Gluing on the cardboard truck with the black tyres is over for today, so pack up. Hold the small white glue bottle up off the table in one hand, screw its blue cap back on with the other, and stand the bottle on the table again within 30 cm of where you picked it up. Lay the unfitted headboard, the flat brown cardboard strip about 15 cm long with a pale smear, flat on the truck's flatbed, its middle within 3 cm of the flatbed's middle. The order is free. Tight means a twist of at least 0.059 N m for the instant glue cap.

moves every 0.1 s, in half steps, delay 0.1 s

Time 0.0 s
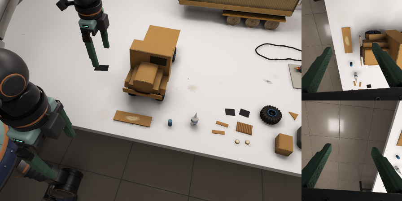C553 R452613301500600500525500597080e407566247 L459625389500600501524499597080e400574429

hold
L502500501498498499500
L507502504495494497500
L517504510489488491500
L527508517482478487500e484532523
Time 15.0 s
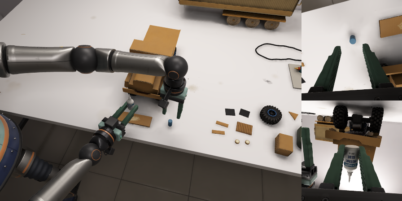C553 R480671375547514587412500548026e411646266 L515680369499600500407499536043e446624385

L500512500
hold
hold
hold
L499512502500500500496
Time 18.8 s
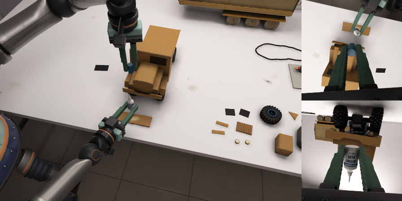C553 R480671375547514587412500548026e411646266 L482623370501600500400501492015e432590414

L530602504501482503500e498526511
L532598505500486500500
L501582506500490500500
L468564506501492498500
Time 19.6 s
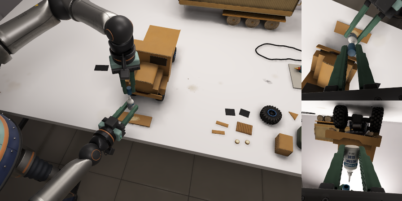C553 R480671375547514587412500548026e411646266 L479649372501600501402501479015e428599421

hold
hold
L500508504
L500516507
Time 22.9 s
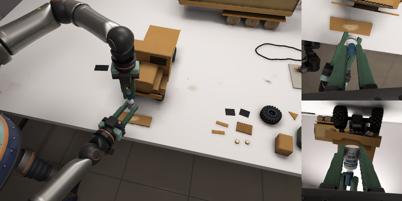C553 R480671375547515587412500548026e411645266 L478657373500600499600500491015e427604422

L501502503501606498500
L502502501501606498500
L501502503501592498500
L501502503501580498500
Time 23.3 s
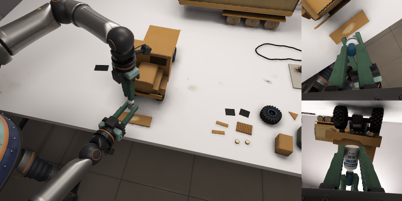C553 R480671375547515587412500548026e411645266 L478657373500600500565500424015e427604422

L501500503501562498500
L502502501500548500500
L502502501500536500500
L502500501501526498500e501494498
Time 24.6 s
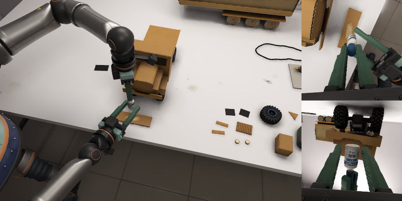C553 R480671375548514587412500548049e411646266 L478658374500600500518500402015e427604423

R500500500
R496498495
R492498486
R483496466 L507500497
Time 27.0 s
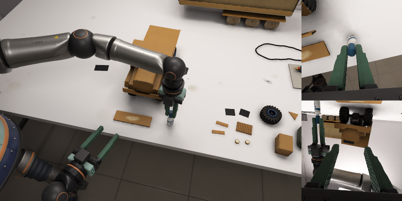C553 R463666344548515587412500548050e401653230 L514681369501600500591500458015e446613391

hold
hold
hold
hold
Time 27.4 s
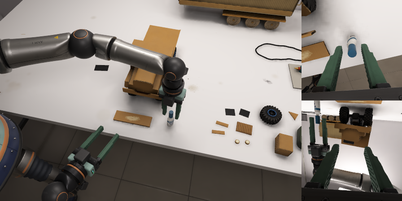C553 R463666344548515587412500548050e401653230 L514681369501600501591500458040e446614391

hold
L500498500
L500488500
L500474500500502500500
L500450500504510498500
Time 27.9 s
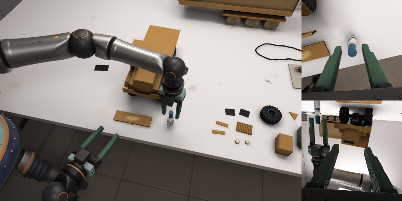C553 R463666344548515587412499548050e401653230 L514680369501600501591500458040e446613391

L494434501508522495504
L474444505511532493500e483462546
L452462510514540492504
L439484512516544489500
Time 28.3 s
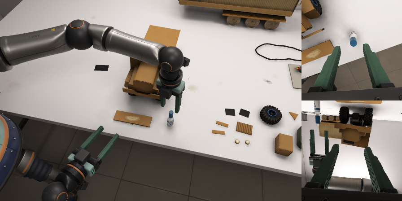C553 R463666344548514587412499548050e401653230 L512668370505600505584499445044e444607396

L436500508516548486504
L435510507514552485500
L438514506512552484503
L441518504510552483500
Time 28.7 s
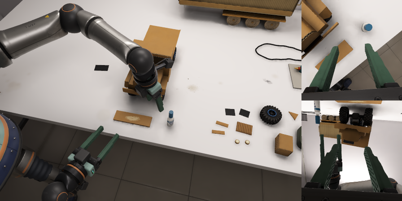C553 R463666344548514587412499548050e401653230 L499667372518597513559500419052e435605413

L442520502510552480504
L442520502505550480500
L441522504503550480503
L438526506503550480500
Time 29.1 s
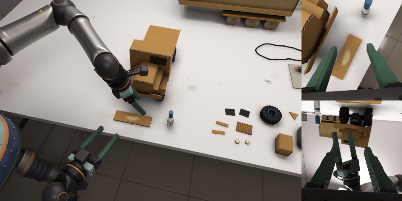C553 R463666344548514587412499548050e401653230 L486670373537592509524499403059e423607426

L436530505501550479500
L437536511498546480500
L443542517499540483500
L457536516499524490500
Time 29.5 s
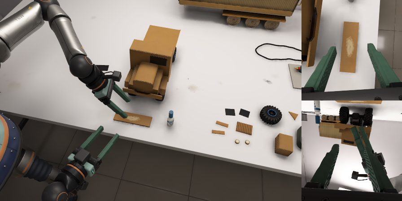C553 R463666344548515587412500548050e401653230 L473677374552585493487500401062e404611438

L472524511499510497500
L487514506
hold
hold
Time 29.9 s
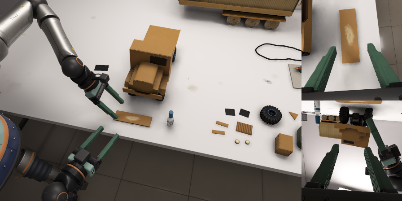C553 R463666344548515587412500548050e401653230 L466683377554583487476500403062e394611441

L500500500
hold
L503506502
L508514502
L514530504
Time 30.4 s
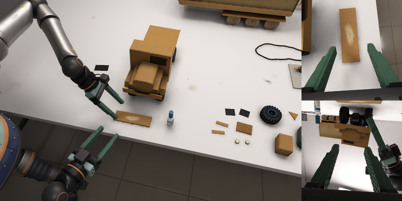C553 R463666344548515587412500548050e401653230 L466683377554583487476500403062e395611441

L521544504498498499500
L517546503
L508536502
L502524501
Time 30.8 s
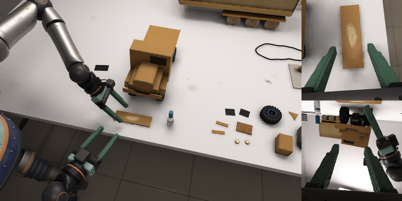C553 R463666344548515587412499548050e401653230 L469691378554583486477499403062e399612439

L500516500
L500510500
hold
L500502500
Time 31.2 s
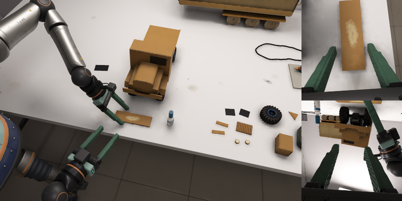C553 R463666344548515587412500548050e401653230 L470695378554583486477499403062e401613439

hold
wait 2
L500500500502500501495
hold
hold
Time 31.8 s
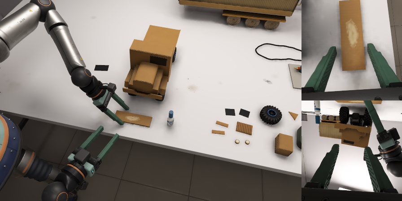C553 R463666344548515587412500548050e401653230 L470695378554583487477500403057e401613439

L500498500500502500495
L500498500
L500500500500500500495
hold
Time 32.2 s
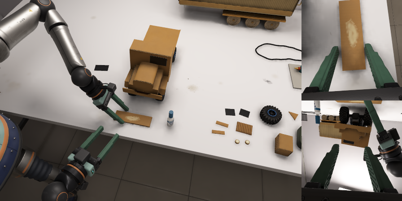C553 R463666344548515587412500548050e401653230 L470695378554583487476500403048e401613439

L500500500500500500495
hold
hold
hold
L500490500500500500495
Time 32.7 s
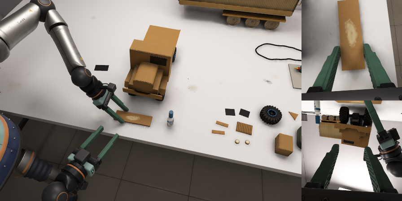C553 R463666344548515587412500548050e401653230 L470695378554583487476500403045e401613439

L500478500
L500454500
L500428500
L500408500500496500500
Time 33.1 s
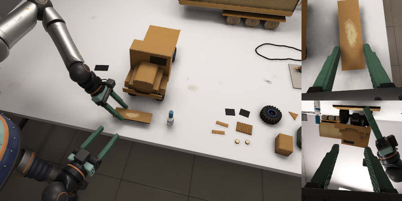C553 R463666344548515587412499548050e401653230 L470687378554583487476500403045e399612439

L501400503500492500500
L503394511500490500500
L506394520500488500500
L512398533500488500500e486502503
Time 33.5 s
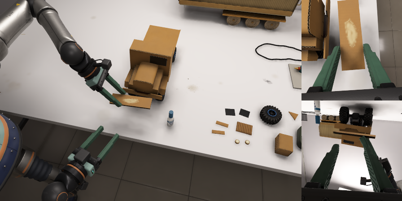C553 R463666344548514587412500548050e401653230 L470665380555583490482500402045e393610441

L515402544500486500500e489504503
L519408556500486500500e492502502
L524420564500486500500e496498502
L528432576500484500500e496498502
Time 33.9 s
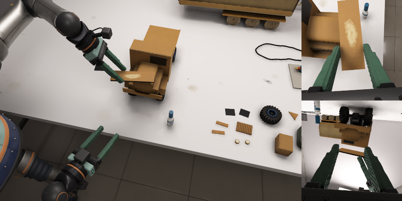C553 R463666344548514587412500548050e401653230 L474645390556583496492500400045e391610442

L531444587500484500500e496500502
L534462594500484500500e496500500
L537472600500482500500e499500502
L536486602501482498500e498500499
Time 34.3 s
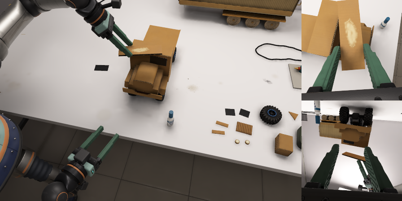C553 R463666344548515587412500548050e401653230 L481634410555583502505500400045e390610442

L537498605501484498500e501500498
L537510605501484498500e501500498
L536518602501484498500e507498500
L535532596501484498500e509498501
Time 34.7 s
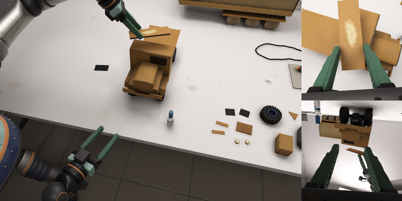C553 R463666344548515587412500548050e401653230 L489634432555583509517500401045e390610442

L533546591500486500500e510498499
L530560584501488498500e513500498
L527570575503488499500
L522574563501490498500
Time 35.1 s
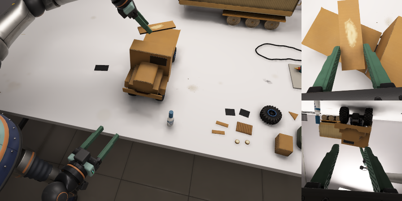C553 R463666344548515587412499548050e401653230 L495645452554583515527500404045e393609441

L520576552500492500500
L512560531
L504542512
L499522502
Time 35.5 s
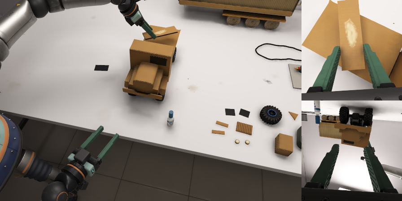C553 R463666344548515587412499548050e401653230 L499659461553583517531500405045e396610440

L498510499
hold
hold
L501510503
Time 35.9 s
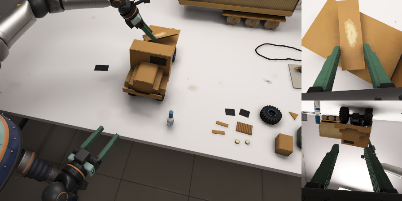C553 R463666344548515587412500548050e401653230 L498661461553583517531500405045e396610440

L501522503501500498500
L501532503
L500536504
L500532504
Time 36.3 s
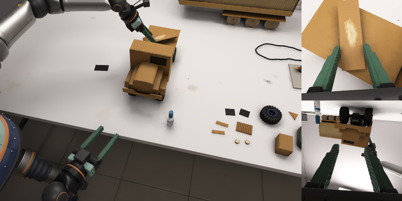C553 R463666344548515587412500548050e401653230 L498667462553583517531500405045e396610440

L500522500500500500519
L498510499
hold
hold
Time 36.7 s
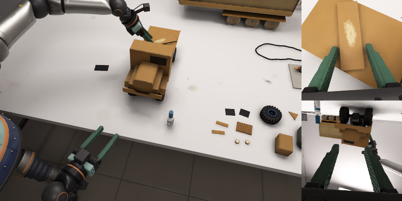C553 R463666344548515587412500548050e401653230 L498670462553583517531500405063e396610440

hold
L499492502
L500480500
L499460497
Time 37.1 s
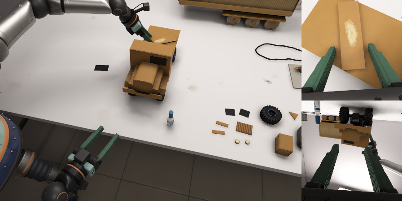C553 R463666344548515587412500548050e401653230 L498669462553583518531500405064e396610440

L493442493
L478432482
L467426473
Re499500502 L463434473e465508507
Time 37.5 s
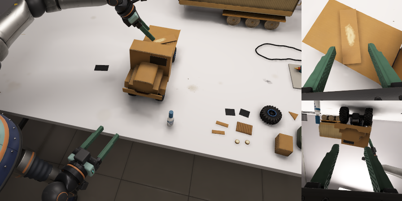C553 R463666344548515587412499548050e401653230 L495657460553583518531500405064e393610441

L466446475
L477466481
L484480488
hold
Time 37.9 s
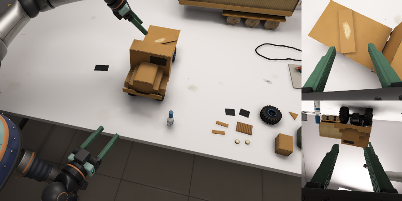C553 R463666344548514587412500548050e401653230 L489646455554583518531500405064e387611442

L498496499
L500500500
hold
hold
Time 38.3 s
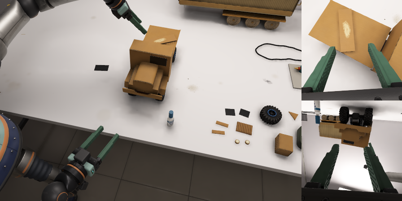C553 R463666344548515587412500548050e401653230 L488645455553583518531500405064e386611443

hold
hold
hold
hold
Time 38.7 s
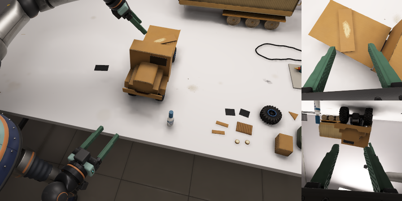C553 R463666344548515587412500548050e401653230 L488645455553583518531500405064e386611443

hold
hold
hold
hold
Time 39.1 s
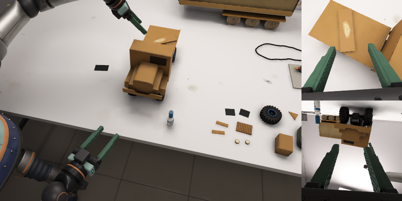C553 R463666344548515587412500548050e401653230 L488645455553583518531500405064e386611443

done
